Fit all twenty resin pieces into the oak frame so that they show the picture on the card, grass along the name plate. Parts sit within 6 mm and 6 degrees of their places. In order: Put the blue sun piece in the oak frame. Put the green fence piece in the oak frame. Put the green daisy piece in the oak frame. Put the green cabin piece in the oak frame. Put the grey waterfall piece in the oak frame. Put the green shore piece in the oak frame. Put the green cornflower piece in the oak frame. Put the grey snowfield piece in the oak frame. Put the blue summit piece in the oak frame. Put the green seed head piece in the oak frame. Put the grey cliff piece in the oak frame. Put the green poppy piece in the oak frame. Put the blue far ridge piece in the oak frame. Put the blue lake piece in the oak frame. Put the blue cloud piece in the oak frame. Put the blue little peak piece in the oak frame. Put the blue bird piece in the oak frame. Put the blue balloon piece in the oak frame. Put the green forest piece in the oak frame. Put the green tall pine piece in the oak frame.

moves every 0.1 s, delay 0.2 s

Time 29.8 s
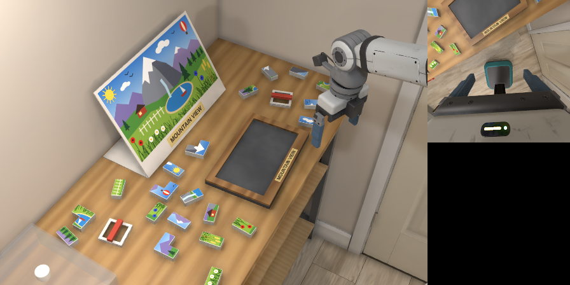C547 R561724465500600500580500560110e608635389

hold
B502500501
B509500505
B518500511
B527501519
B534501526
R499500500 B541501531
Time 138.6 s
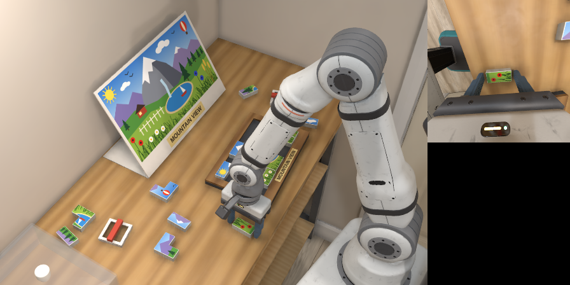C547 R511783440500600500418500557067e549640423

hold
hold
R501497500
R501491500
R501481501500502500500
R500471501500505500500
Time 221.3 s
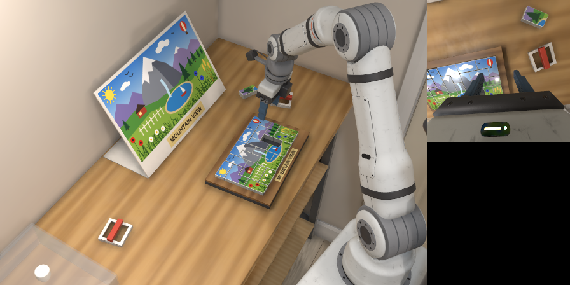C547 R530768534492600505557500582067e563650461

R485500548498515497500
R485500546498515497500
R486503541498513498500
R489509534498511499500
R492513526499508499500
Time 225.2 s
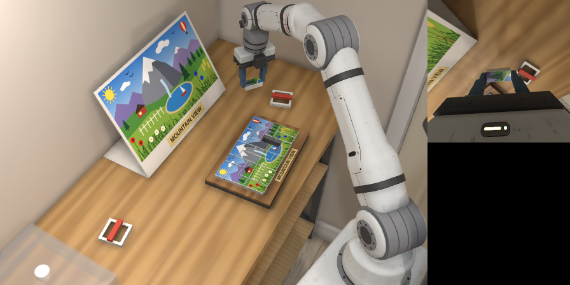C547 R522766556500600501594500533055e555667477

R512500449499526500500
R512500448499526500500
R512499448499526500500
R512500450500525500500
R511502455500523500500
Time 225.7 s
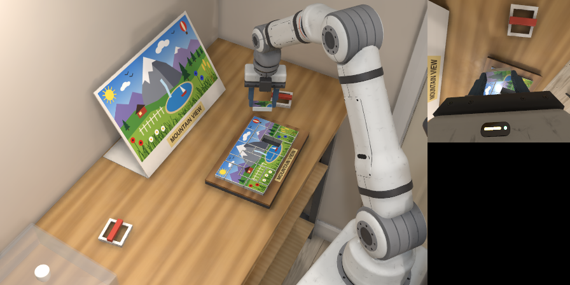C547 R528766529500600500599500487055e559651461

R509507463499520500500
R506511473499515500500
R504514482499510499500
R502513490500506499500
R501509496
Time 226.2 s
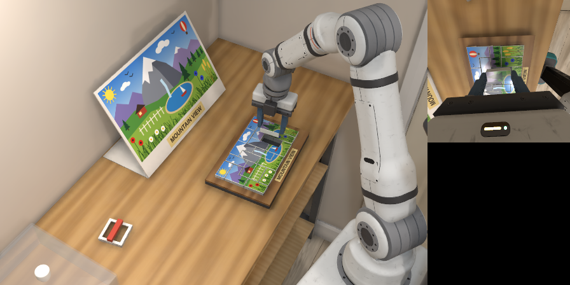C547 R532769512500600500591500458055e562645452

R500505499
R500503500
R500502500
hold
hold
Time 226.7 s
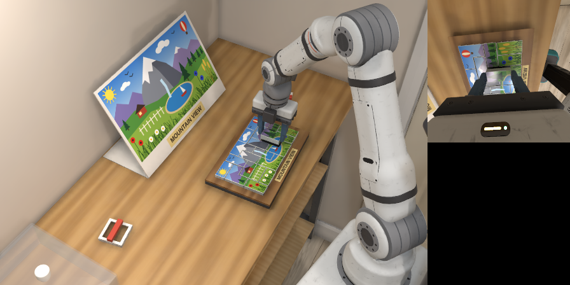C547 R532773511500600500589500454055e561646453

hold
R500500500
R501502499
R501503499
R500505500
R500505500
R500505500
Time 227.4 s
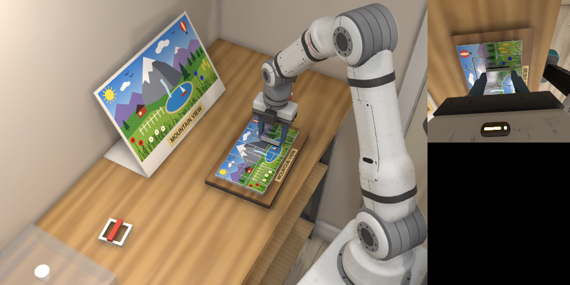C547 R533774510500600500589500454055e561647453

R500505500
R500505500
R500504500
R500502500
R500501500
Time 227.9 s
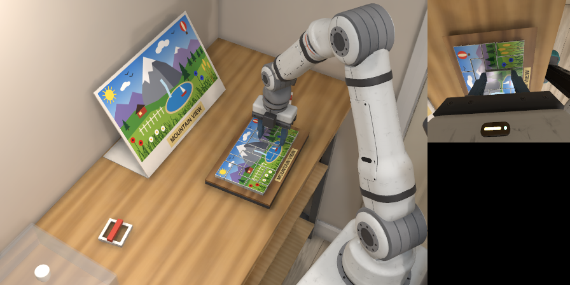C547 R532777510500600500589500454055e560648455

hold
hold
R500500500500500500513
hold
hold
hold
